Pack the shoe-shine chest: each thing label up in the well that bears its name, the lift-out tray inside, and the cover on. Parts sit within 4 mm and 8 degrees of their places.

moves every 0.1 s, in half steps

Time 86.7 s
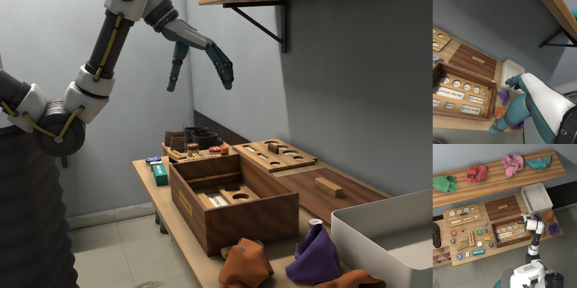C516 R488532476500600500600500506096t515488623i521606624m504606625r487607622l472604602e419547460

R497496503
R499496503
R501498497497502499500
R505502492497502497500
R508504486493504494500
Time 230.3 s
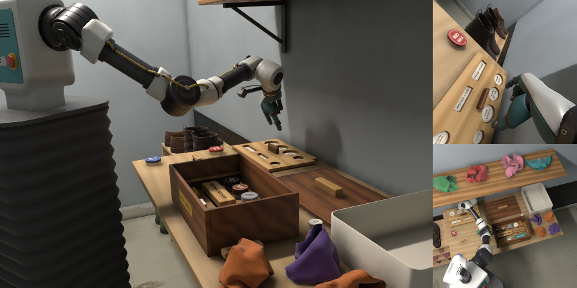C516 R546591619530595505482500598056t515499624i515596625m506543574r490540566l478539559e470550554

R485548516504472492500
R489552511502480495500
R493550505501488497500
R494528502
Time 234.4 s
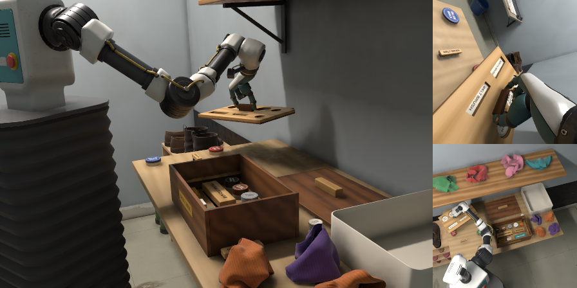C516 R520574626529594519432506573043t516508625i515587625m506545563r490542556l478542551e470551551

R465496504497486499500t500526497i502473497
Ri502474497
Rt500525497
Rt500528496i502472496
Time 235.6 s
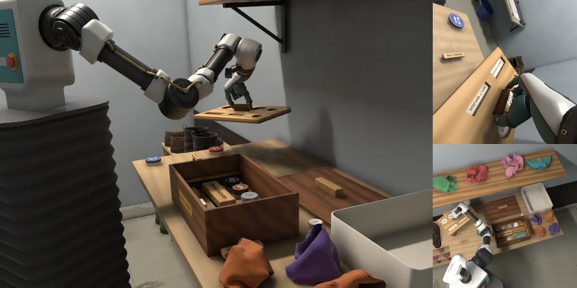C516 R518574627529594519430507571043t515508624i514587625m506545563r490543556l478542551e469552552

Rt501528496i503471496 B499500497
Rt501527496i502472496 B496500488
Ri502473497 B491500475
Rt501526497 B486499462
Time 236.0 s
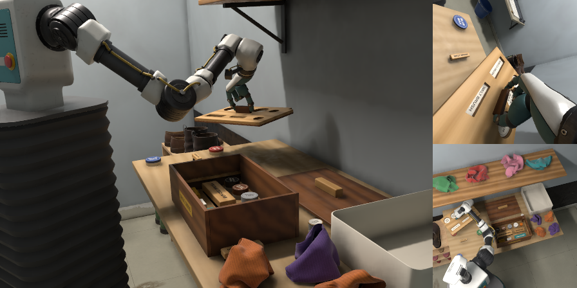C516 R519575620529594518432507573043t515508624i515587626m506545563r490543556l478542551e467552547

B481499450
B478500440
B475500433
Rt502530495i502470495 B473500427
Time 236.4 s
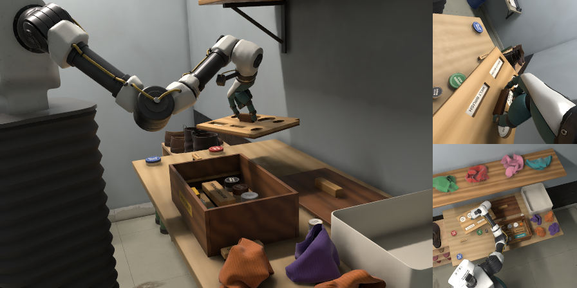C516 R519574579532594512449507585043t515508625i516587626m506545563r490543556l478542551e455552521

Rt502532495i502468495 B473500426
B473500426
B474500430
B476501434
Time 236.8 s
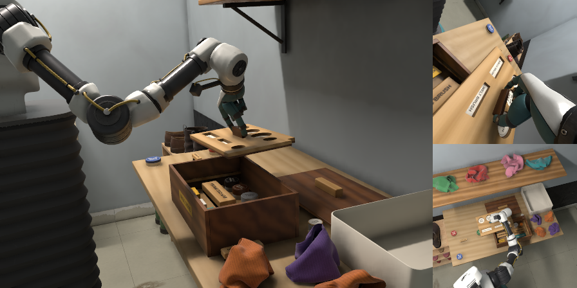C516 R511574541534594505466507594043t515508625i516586626m506545563r490543556l478542551e434552494

B479500441
B482500451
B486500463
B491500475
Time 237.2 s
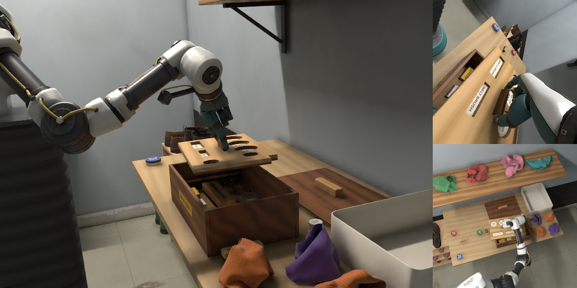C516 R498574511535594500482507598043t515508625i516586626m506545563r490543556l478542551e417552478

B496500489
hold
hold
hold
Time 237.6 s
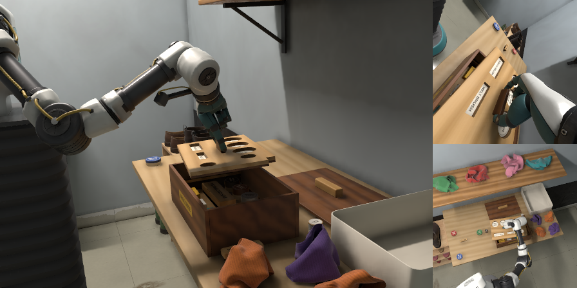C516 R498574509534594499483507598043t515508625i516586626m506545563r490543556l478542551e414552476

hold
hold
hold
hold
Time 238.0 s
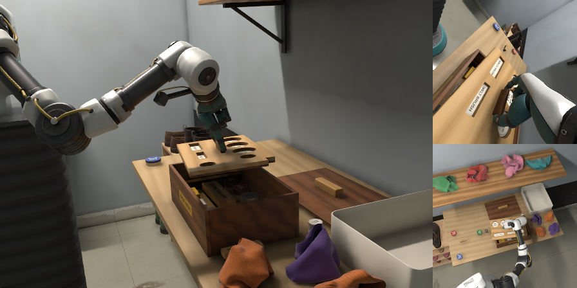C516 R497574509535594499483507598043t515508625i516586626m506545563r490543556l478542551e414552476

Rt502531495i501469495
hold
hold
R502494489500494500500
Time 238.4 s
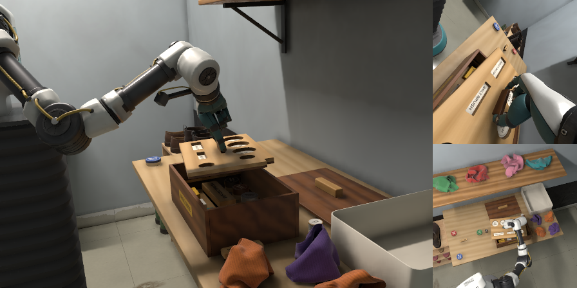C516 R498574509534594500482507598043t516508625i514586625m506545563r490543556l478542551e414552476

R507494474500486500500t501530495i503470496
R511498468500484500500
R511504468500484500500i504471496
R509516478500488500500t500529495
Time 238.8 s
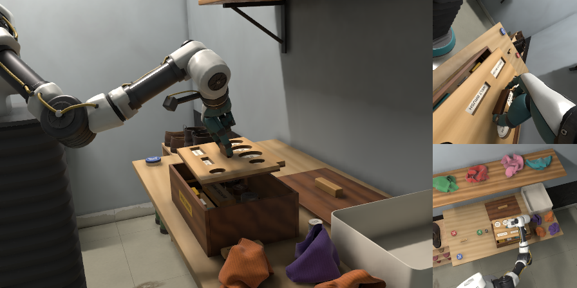C516 R501576502534594504471507595043t517508625i515587625m506545563r490543556l478542551e418548476

R504526488500494500500t499528496i503472497
R499518496t500527496
R496502500i502473497
Rt501526497i502473497
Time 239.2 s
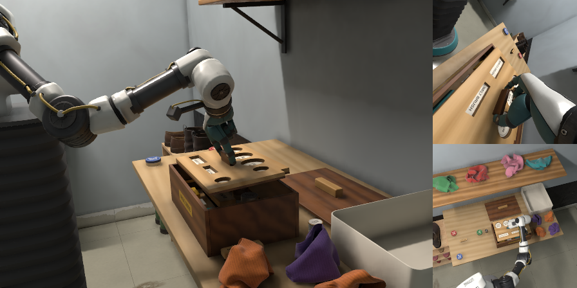C516 R501580501534594504469506595043t516508624i516587626m506545563r490543556l478542551e418548477

hold
hold
R498494501500498500500
R498496501t501530495i502470495
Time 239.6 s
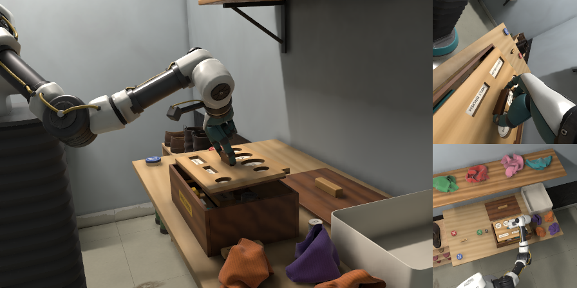C516 R501580501534594505469506595043t516508625i516587626m506545563r490543556l478542551e418548477

R499502503t501532495i502468495
R497508503
R496512501
R494510500i502469495
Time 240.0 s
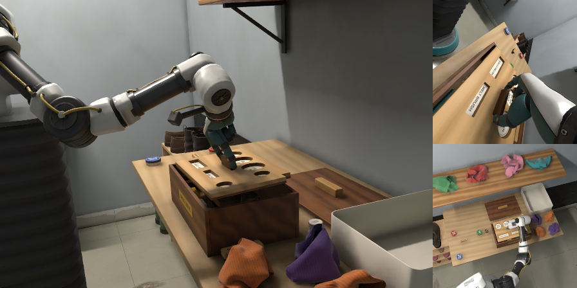C516 R501583501534594505469506595043t515508625i516586626m506545563r490543556l478542551e418549478

R490504502500498500500
R485498501
R484498502t502531495
R486498503
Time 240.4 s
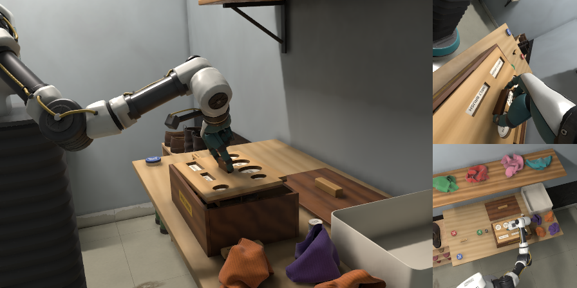C516 R499585501534594505468506594043t516508625i516586626m506545563r490543556l478542551e416550476

R493502503
R497508503
R500512504503500501500t501530496i502470496
R499512503505500502500
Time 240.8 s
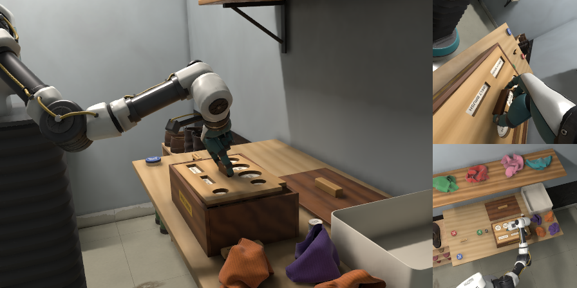C516 R499588502533594506468505595043t516508625i515586626m506545563r490543556l478542551e416551477

R500508500505500502500
R500504500504500500500
Rt502531495
hold
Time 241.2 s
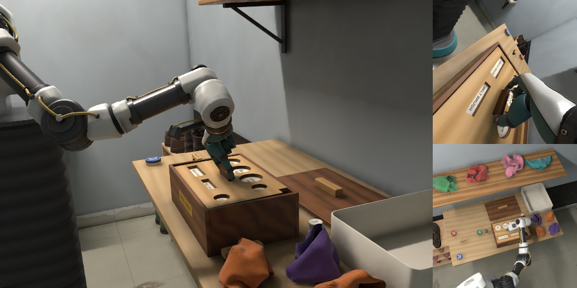C516 R500590502532594509468502595043t516508625i515586626m506545563r490543556l478542551e417550478

hold
R496494501
hold
R496496500
hold
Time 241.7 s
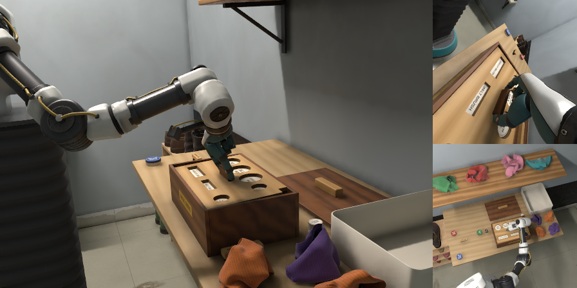C516 R500590502532594509468502595043t516508625i515587626m506545563r490543556l478542551e417550478

hold
hold
R496502500501498502500t500530495
R497512499
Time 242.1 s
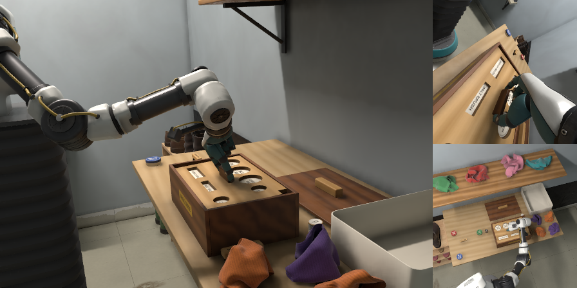C516 R500591501532594509467502595043t516508625i515587626m506545563r490543556l478542551e417550478

R497518499502498499500
R497518499502498499500
R496516500
R496512501t500529496i503471496
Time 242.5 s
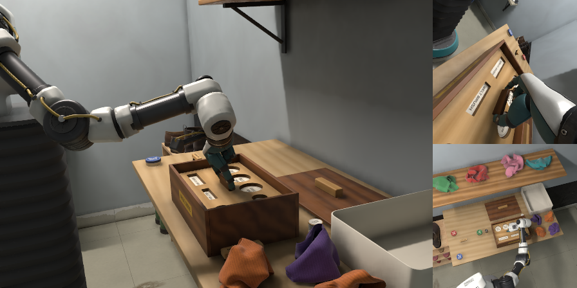C516 R500596501531594511466500594043t516508625i515587625m506545563r490543556l478542551e417551479

R496510501
R496506501
hold
hold
R497492503500500500500t500530495i503469495
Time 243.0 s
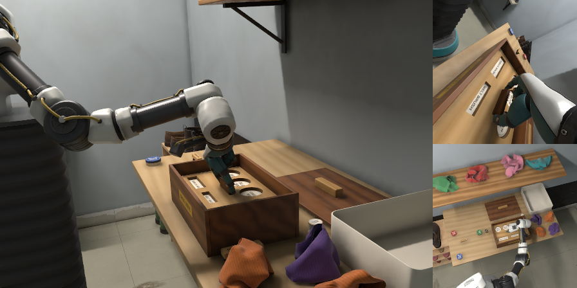C516 R500598501531594511467500594043t516508625i515587626m506545563r490543556l478542551e417551480

R499490503
R499492503
R496496501
R496498501
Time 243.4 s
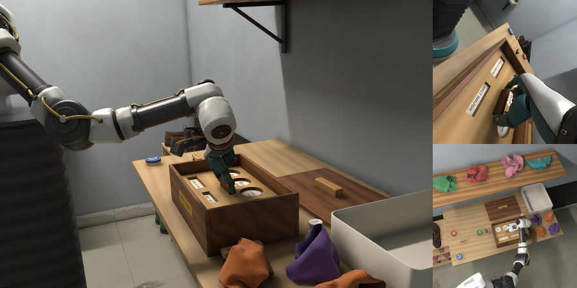C516 R500598501531594511467500594043t516508625i516586626m506545563r490543556l478542551e417551480

Ri502471496
hold
Rt500529496
R496496501t500522498i502478498
Rt500507500i501493500
Rt500499500i500501500
Rt500497500i500503500
Rt500496500i500505500
Rt500492500i500508500m500499505r500498504l500499504
Ri500505500m500498507r500499503l500499503
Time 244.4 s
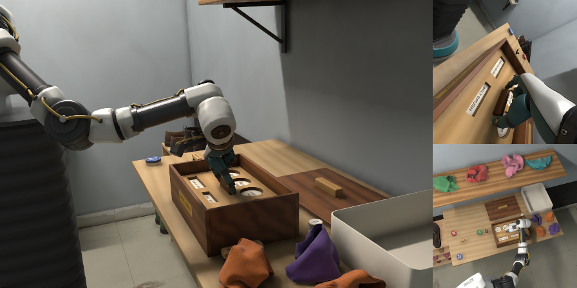C516 R500598501531594511467500594051t516502625i516593626m506544564r490543556l478541552e417551480

Rt500496500m500498508r500498507l501498506
R498494501m500500506r500499504l500499503
R497482503500502500500t500501500m500501504r500500504l500500503
R496468506r500500502l500500502
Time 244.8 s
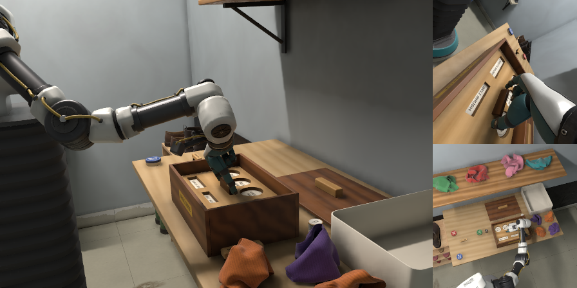C516 R500597501531594511467500594056t515498625i515595626m506543573r490541563l478540557e417551480

R497456516498506501500r500500502l501499502
R499450530499512503500m500500501l501499502
R496452553498520507500r500500502
R496460574499528509500r500499501
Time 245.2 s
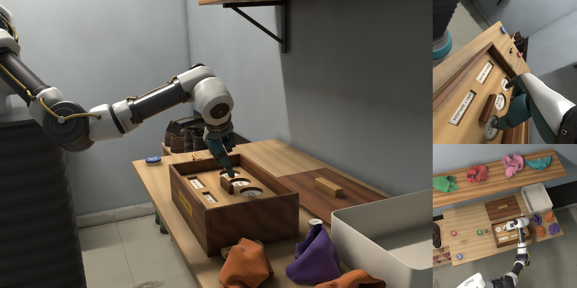C516 R500588508529595507476500597055t515499625i515595626m506543574r490541565l479539559e417552481

R496474587499532509500r500499501
R498486591498534511500
R497494589498534511500
R497496589500532511500
